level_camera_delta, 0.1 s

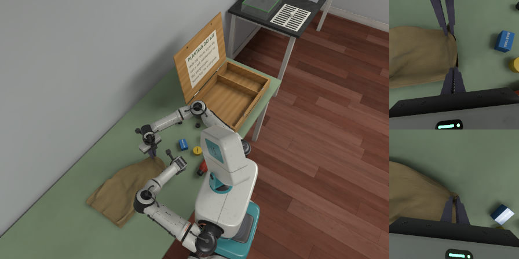R -249 1557 912, 1 100 1, 71 -1 71, 10. L -150 1557 811, -29 90 31, 71 -1 70, 3. Base. Camera 1621, 0 81 58, 100 0 0

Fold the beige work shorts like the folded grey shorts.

R499500508500497500496 L503500512504498496497 B500500500
